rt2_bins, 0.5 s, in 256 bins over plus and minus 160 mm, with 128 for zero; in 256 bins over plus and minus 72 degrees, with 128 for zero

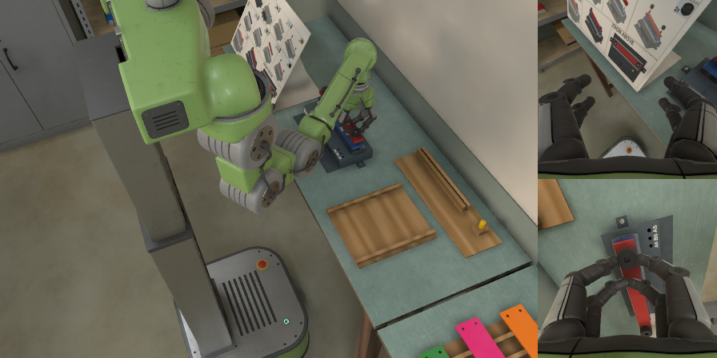R 472 61 957, 0 0 -100, -98 21 0, 21, tips 17 -19 147, 18 19 147, -18 6 142, -18 -5 142. L 254 307 955, 50 60 -62, 77 -64 0, 101, tips 18 59 146, 18 -58 147, -18 -58 146, -18 59 147. Base. Camera -43 -822 1999, 16 60 -78, 93 -36 -8

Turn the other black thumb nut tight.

0 132 126 127 128 128 99 239 128 128 128 127 128 128 128 128 128 128 127 128 128 128 128 128 128 128 50 128 128 128 128 128 128 128 128 128 128 128 128 128 128 128
